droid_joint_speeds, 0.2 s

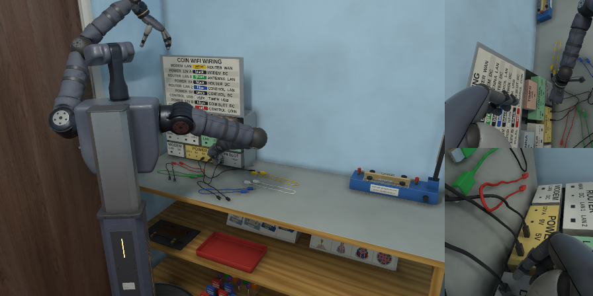R joints 26 68 -53 103 28 -22 -14, 557 -366 822, 58 -36 -74, 53 85 1, 7, tips 15 31 124, 15 63 126, 7 43 71, -10 41 64, -21 39 57. L joints 143 -3 -85 42 -47 96 156, 423 -94 1450, 15 16 -97, -13 98 15, 96, tips 15 12 123, 21 -106 124, 4 -106 125, -13 -107 122, -28 -104 102. Torso joints 701. Base. Camera -1350 -373 1599, 94 -1 -35, -2 -100 -3

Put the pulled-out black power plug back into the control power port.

[0.08, 0.15, 0.11, 0.37, 0.42, -0.61, 0.40, 0.93, 0.000, 0.000, 0.000, 0.000, 0.000, 0.000, 0.000, 0.000, 0.000, 0.000, 0.000, 0.000, 0.001, -0.003, 0.006, 0.00, -0.02, 0.00, -0.02, 0.00, 0.01, -0.01, 0.00, 0.000, 0.000, 0.000, 0.000, 0.000, 0.000, 0.000, 0.000, 0.000, 0.000, 0.000, 0.000, 0.000, 0.000, 0.000, 0.000, 0.000, 0.000, 0.00]
